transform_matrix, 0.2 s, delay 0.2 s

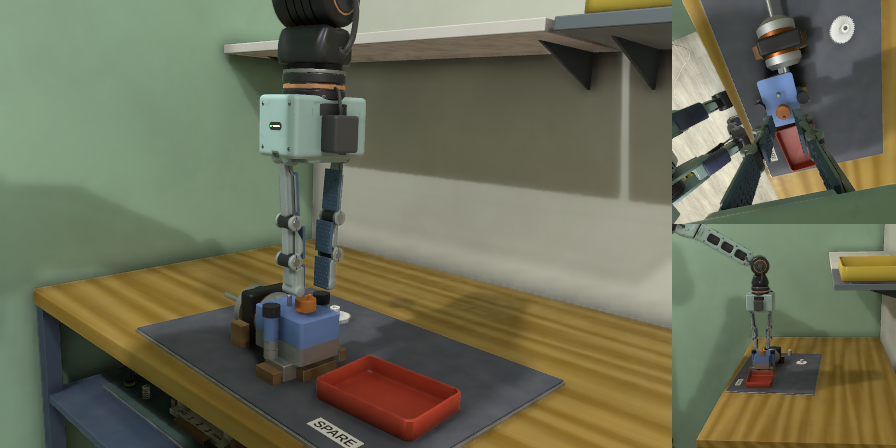R 499 143 119, 0 -1 -100, 100 -2 0, 30. Base. Camera 95 -313 288, 68 71 -19, 72 -69 3
matrix: 0.022 1.000 -0.004 0.499 1.000 -0.022 -0.008 0.143 -0.008 -0.004 -1.000 0.119; gripper: 0.030
base: 0.000 0.000 0.000

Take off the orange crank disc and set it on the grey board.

matrix: 0.022 1.000 -0.004 0.499 1.000 -0.022 -0.007 0.143 -0.007 -0.003 -1.000 0.110
